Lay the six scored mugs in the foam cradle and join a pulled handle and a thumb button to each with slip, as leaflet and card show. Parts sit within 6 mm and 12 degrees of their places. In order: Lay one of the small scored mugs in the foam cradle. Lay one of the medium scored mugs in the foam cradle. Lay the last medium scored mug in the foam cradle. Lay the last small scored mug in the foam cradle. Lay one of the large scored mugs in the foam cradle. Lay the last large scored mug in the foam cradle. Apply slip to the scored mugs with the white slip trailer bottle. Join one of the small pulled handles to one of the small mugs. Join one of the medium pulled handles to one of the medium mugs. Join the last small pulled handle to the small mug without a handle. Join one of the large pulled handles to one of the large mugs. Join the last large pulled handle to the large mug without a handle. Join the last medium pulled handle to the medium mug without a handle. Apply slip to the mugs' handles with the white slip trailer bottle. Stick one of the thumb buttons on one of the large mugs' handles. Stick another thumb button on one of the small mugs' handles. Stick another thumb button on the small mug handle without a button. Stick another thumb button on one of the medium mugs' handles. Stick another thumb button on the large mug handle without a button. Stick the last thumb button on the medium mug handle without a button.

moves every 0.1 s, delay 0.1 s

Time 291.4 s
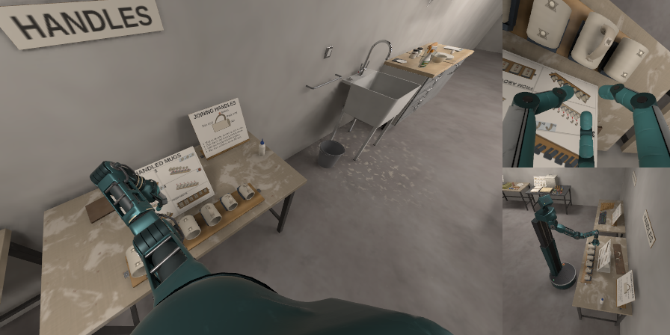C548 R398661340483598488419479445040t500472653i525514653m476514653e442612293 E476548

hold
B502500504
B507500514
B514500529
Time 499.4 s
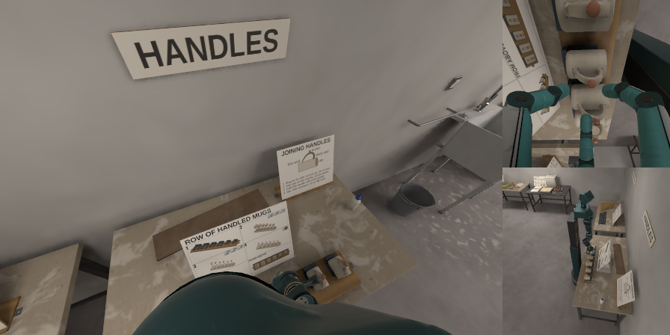C548 R518674269476597494482490402056t500463652i531518652m469518652e472646238 E478548

R515481517510509504500
R518479526506501500500
R515483533502491496500
R510484534501488495500
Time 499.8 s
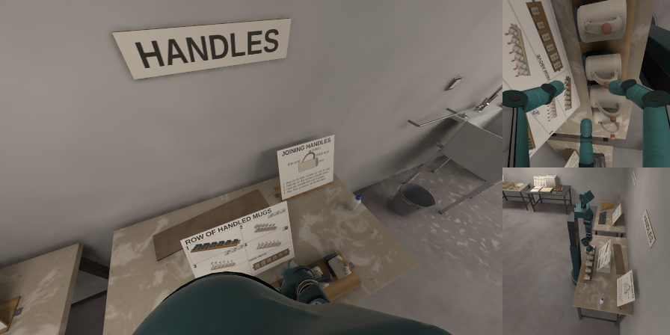C548 R523666278473596508475501403069t500457652i537522652m463521652e481648242 E478548

R508483529502492497500
R506484523503496498500
R505487517503497498500
R503492511502498498500
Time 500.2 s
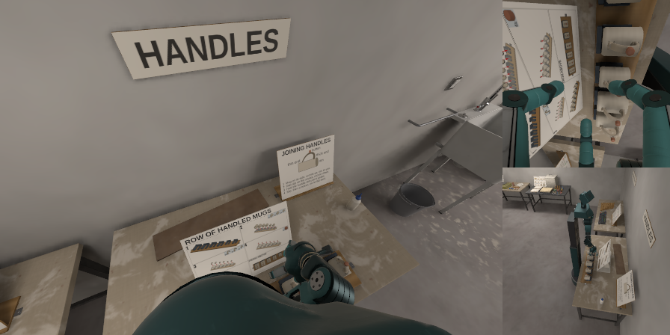C548 R527660289477597507486504401070t500457652i537522652m463522652e495650245 E478548

R501497505
hold
hold
hold
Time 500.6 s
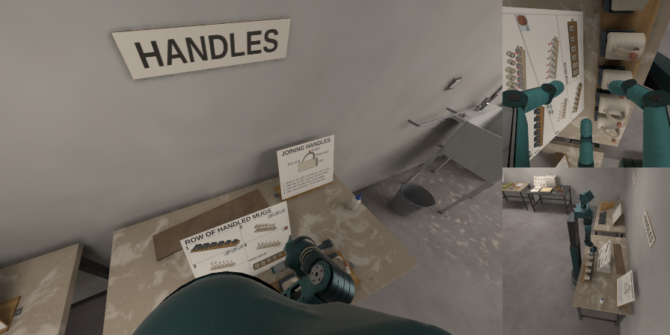C548 R528658292478597508488505401070t500457652i537522652m463522652e497650247 E478548

hold
hold
hold
hold
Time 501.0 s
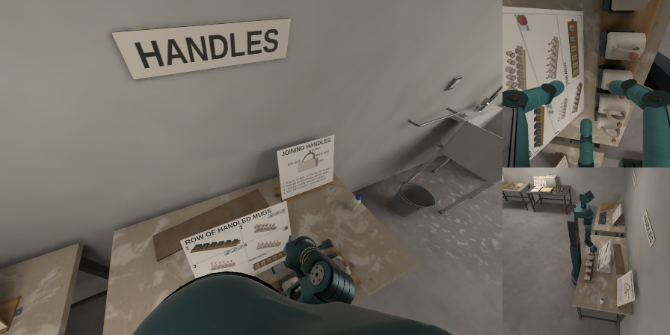C548 R528658291478597508488505401070t500457652i537522652m463522652e497650247 E478548

hold
hold
hold
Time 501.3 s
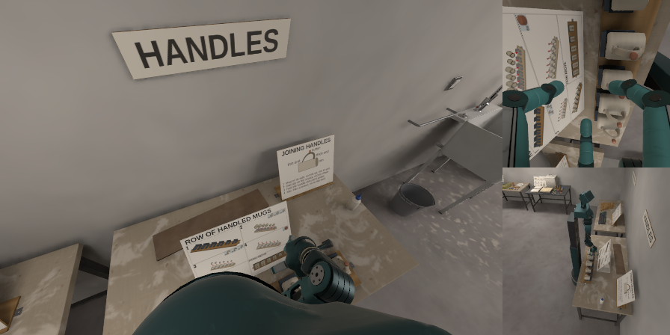C548 R528658291478597508488505401070t500457652i537522652m463522652e497650247 E478548

hold
hold
hold
hold
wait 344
done
